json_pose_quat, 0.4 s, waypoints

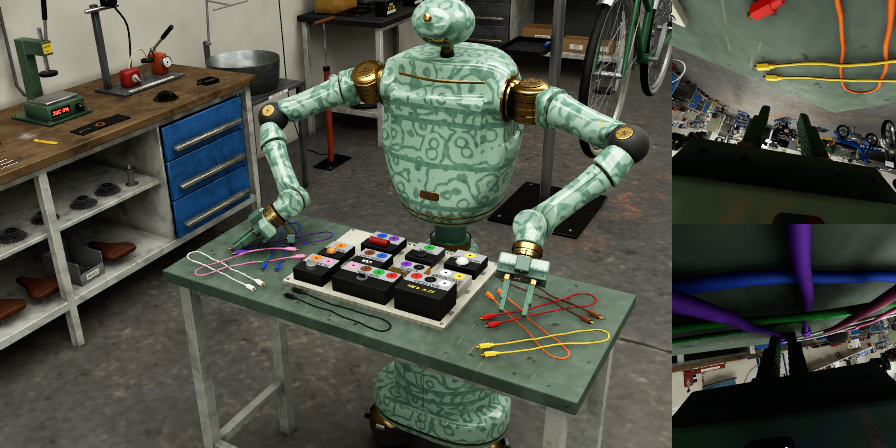R 462 -458 875, 57 -60 -56, 72 69 0, 11. L 528 398 952, 77 10 -63, -21 97 -9, 40. Base. Camera 1938 888 1877, -75 -51 -43, -54 84 -5
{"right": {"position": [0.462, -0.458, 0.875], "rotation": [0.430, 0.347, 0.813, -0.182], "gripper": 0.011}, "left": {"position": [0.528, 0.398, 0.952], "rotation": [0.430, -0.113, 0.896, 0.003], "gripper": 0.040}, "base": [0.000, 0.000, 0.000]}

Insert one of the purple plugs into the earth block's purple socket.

{"right": {"position": [0.463, -0.457, 0.873], "rotation": [0.428, 0.348, 0.815, -0.178], "gripper": 0.000}, "left": {"position": [0.538, 0.388, 0.954], "rotation": [0.445, 0.101, 0.886, -0.086]}}
